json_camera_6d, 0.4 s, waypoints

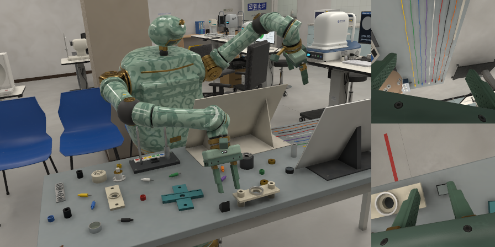R 130 192 991, 20 98 -9, -95 17 -27, 44. L 450 -200 1312, 37 68 63, -21 -60 78, 110. Base. Camera 603, -7 -94 -34
{"right": {"position": [0.130, 0.192, 0.991], "rotation": [0.251, -0.134, -0.959, -0.948, 0.167, -0.272], "gripper": 0.044}, "left": {"position": [0.450, -0.200, 1.312], "rotation": [-0.904, 0.420, 0.078, -0.209, -0.596, 0.775], "gripper": 0.110}, "base": [0.000, 0.000, 0.000]}

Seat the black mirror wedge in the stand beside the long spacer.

{"right": {"position": [0.117, 0.218, 0.996], "rotation": [0.236, -0.130, -0.963, -0.953, 0.161, -0.256], "gripper": 0.043}, "left": {"position": [0.450, -0.200, 1.312], "rotation": [-0.904, 0.420, 0.078, -0.210, -0.596, 0.775], "gripper": 0.110}, "base": [0.000, 0.000, 0.000]}
